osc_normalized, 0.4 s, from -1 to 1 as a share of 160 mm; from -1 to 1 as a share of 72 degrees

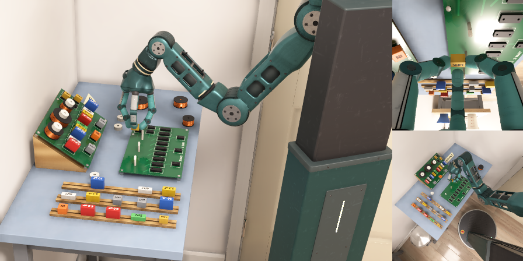R 297 396 83, -35 16 -93, -78 -60 19, 16, tips 0 -19 152, 17 10 153, -8 5 149. Base. Camera -1089 795 949, 79 -33 -52, -35 -93 7

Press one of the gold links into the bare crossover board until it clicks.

[0.334, -0.160, -0.129, 0.000, 0.000, 0.000, 0.99, 0.000, 0.000, 0.000, 0.000, 0.000, 0.000, 0.000, 0.000, 0.000, 0.000, 0.000, 0.000]
